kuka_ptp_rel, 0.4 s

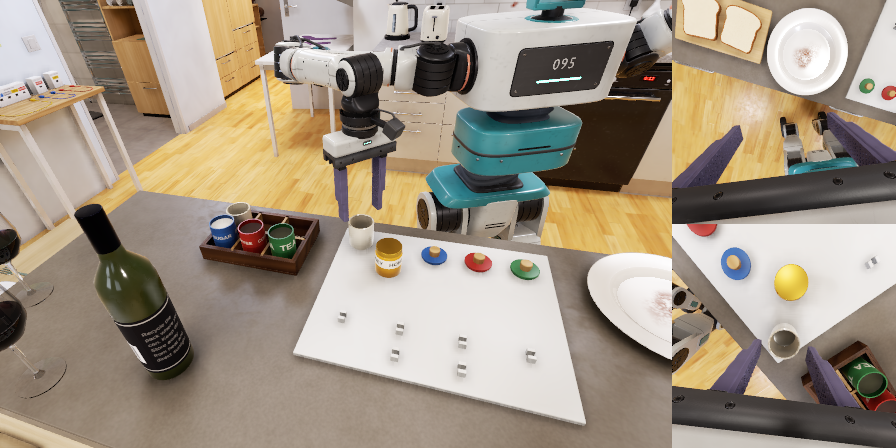R joints 76 107 -66 128 -80 96 2, 265 -447 1021, 0 0 -100, 34 -94 0, 68. L joints 142 26 -113 86 -45 97 -127, 421 131 1235, 0 0 -100, 0 -100 0, 128. Torso joints 395. Base. Camera 866 -566 1445, -79 9 -60, 14 99 -5

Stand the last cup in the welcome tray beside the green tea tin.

R: PTP_REL {A1 -1.79, A2 0.12, A3 -2.54, A4 0.51, A5 -2.20, A6 -3.71, A7 0.03}
